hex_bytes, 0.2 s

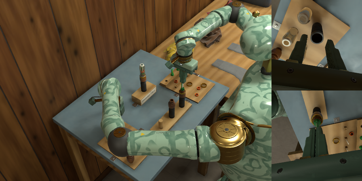R 144 918 1013, -1 100 0, -76 -1 64, 0. L -164 1003 851, 0 100 0, 36 0 93, 37. Base. Camera 1097, -5 69 72, 100 8 0

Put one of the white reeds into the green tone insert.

8017FE819800800800FFF800800800800800800A9B800800800
